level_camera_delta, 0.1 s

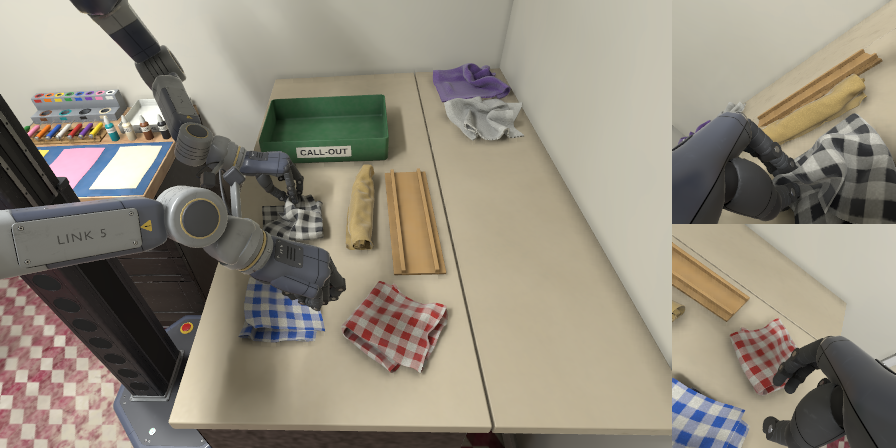R -76 514 384, -1 99 10, 100 1 2, 32, tips 15 23 125, 24 70 126, 6 70 125, -10 41 66, -22 40 59. L -136 598 711, 40 92 -3, -91 40 -8, 0, tips 14 -34 125, 24 -48 125, 6 -50 125, -10 -43 56, -22 -42 51. Base. Camera 641, -5 70 72, 100 7 0

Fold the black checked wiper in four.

R500500500500500500499t500499499i500500500m500501500r500500500l500500500 L494503499500500502500t503480494i497508497m499508495r499500500l500500500
